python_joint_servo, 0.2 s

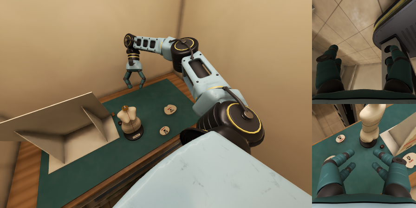R joints 100 41 -112 50 -45 107 143, 500 -295 1092, -44 43 -79, 70 72 0, 40, tips 19 -29 131, 19 28 131, -19 28 131, -19 -29 131. L joints -7 20 -83 24 -84 21 -60, -78 289 505, -42 -12 -90, 62 -76 -19, 112, tips 19 66 131, 19 -66 131, -19 -66 131, -19 66 131. Torso joints 783. Base. Head -46 50. Camera 106 -56 1478, 44 -46 -77, -72 -70 0
right.servo_j([1.740, 0.718, -1.959, 0.875, -0.778, 1.860, 2.498])
right.gripper.move(0.040)
right.move_thumb(0.019, -0.029, 0.131)
right.move_index(0.019, 0.028, 0.131)
right.move_middle(-0.019, 0.028, 0.131)
right.move_ring(-0.019, -0.029, 0.131)
left.servo_j([-0.125, 0.356, -1.456, 0.414, -1.474, 0.360, -1.042])
left.gripper.move(0.112)
left.move_thumb(0.019, 0.066, 0.131)
left.move_index(0.019, -0.066, 0.131)
left.move_middle(-0.019, -0.066, 0.131)
left.move_ring(-0.019, 0.066, 0.131)
torso.move(0.783)
base.move(0.000, 0.000, 0.000)
head.move(-0.797, 0.880)

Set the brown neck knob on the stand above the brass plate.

right.servo_j([1.617, 0.671, -1.935, 0.774, -0.694, 1.778, 2.566])
right.gripper.move(0.044)
right.move_thumb(0.019, -0.030, 0.131)
right.move_index(0.019, 0.030, 0.131)
right.move_middle(-0.019, 0.030, 0.131)
right.move_ring(-0.019, -0.030, 0.131)
left.servo_j([-0.126, 0.356, -1.455, 0.413, -1.474, 0.360, -1.043])
